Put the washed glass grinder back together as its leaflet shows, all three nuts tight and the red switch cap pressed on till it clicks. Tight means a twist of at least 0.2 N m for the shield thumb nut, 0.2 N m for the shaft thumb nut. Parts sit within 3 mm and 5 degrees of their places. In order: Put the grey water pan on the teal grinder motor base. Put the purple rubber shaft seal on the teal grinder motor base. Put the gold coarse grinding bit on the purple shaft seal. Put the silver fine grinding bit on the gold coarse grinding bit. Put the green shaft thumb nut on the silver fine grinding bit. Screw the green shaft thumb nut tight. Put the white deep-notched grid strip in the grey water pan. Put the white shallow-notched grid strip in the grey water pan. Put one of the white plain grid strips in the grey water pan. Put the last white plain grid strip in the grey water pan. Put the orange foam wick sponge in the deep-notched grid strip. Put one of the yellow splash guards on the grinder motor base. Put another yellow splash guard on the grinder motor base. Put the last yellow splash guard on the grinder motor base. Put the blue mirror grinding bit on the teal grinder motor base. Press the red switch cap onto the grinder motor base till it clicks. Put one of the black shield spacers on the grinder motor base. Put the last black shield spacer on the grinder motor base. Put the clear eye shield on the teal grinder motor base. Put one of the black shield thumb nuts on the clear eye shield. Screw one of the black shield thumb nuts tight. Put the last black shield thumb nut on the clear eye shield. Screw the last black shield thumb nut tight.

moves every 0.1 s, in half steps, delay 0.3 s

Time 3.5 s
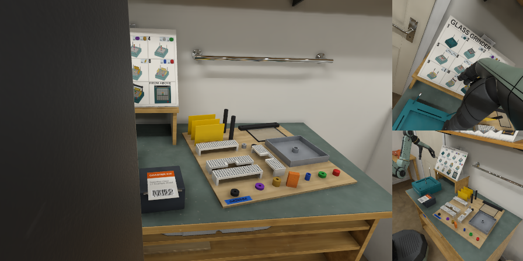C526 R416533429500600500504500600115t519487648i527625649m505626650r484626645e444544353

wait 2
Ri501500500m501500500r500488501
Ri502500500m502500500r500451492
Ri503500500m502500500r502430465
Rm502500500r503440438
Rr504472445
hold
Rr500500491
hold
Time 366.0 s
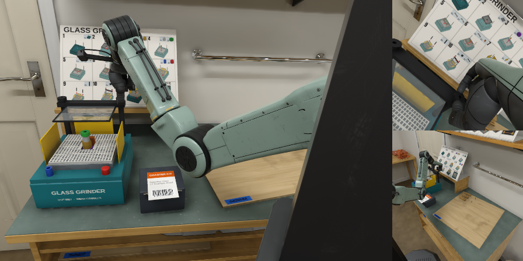C526 R441571444499600505483494598008t520537628i524574630m508554575r487552567e504570370

hold
R503500498499502498500
hold
hold
R502498499500500500500
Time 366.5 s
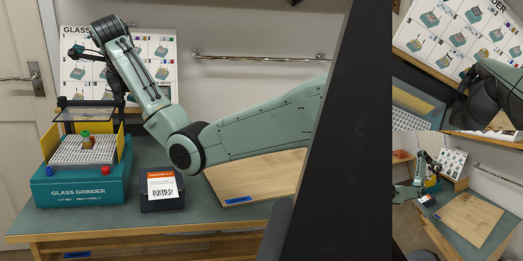C526 R441571444500600506496494600008t520537628i524574631m508554575r487552567e502568369

hold
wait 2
R502498499500500500500
Rt507515494i503485492
hold
hold
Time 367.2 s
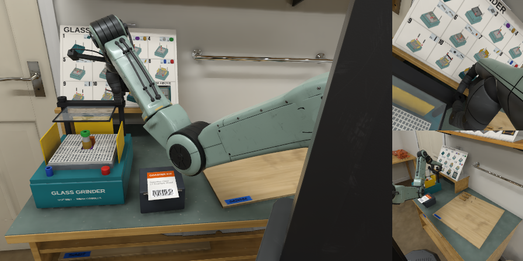C526 R441571444500600506496494600008t520537628i524574631m508554575r487552567e502568369

Rt505510496i502489494
Rt501503499i500496499
Rt499500500i499500500
R500500500t500499500i500501500
hold
Rt501498500i500501500
Rt501496501i499503499
Rt501492501i498508499m500499505r500498504
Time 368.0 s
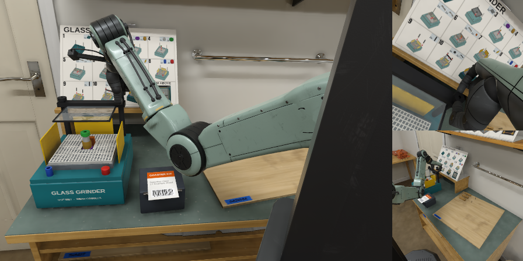C526 R442571444500600507496493600010t520535629i524575631m508554575r487552567e502568369

Rt502493500i499507499m500499507r500497507
Rt502498499m500500507r500497508
Rt501502499i500501500m500500507r500498508
Rm500500507
Ri500499500m500499506
Rr500500502
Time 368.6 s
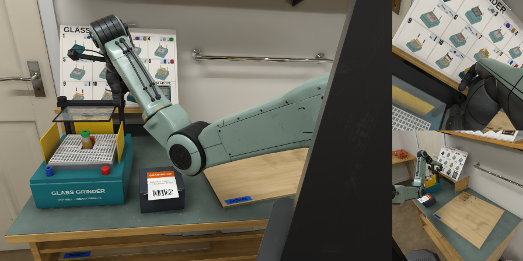C526 R442571444500600506496494600021t522528629i523583630m508553582r487549575e502568369

hold
hold
hold
R500500500497502499500
R501500502
hold
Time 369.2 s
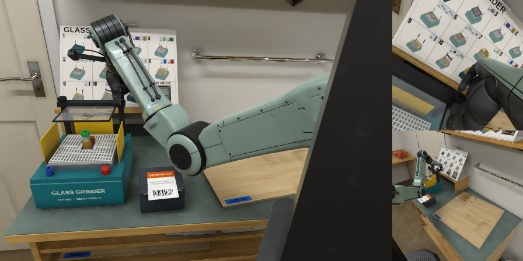C526 R441571444500600506496494600018t522530628i523582630m508552589r487548580e502568369

hold
R502498499500498500500
R502498499500484500500
R502500499500470500500
R503500501500464500500
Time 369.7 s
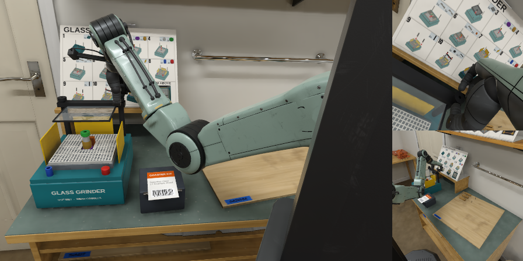C526 R442571444500600505496495600018t522530628i523582630m508552589r487548580e502567370

R501500502500462500500
R501500502500462500500
R501500502499462503500
R500500500499462503500
R501498502498464501500
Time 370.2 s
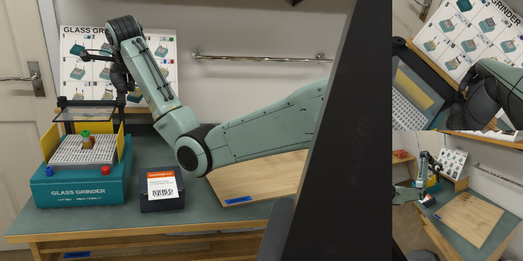C526 R442571444499600505463495593018t522530628i523582630m508552589r487548580e507571372

R500498500498464501500
R498500501500462500500
R498500501500462500500
R501498502498464501500
R501498502498462501500
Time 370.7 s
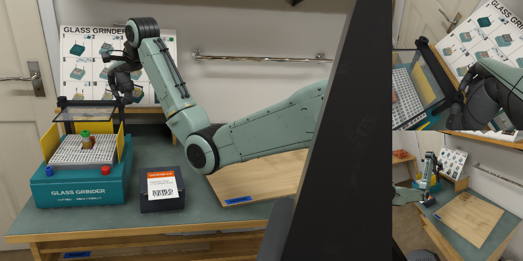C526 R441571444497600504432495573018t522530628i523582630m508552589r487548580e512572376

R501500502499466503500
R500500500499480503500
hold
hold
R500500500500500500500
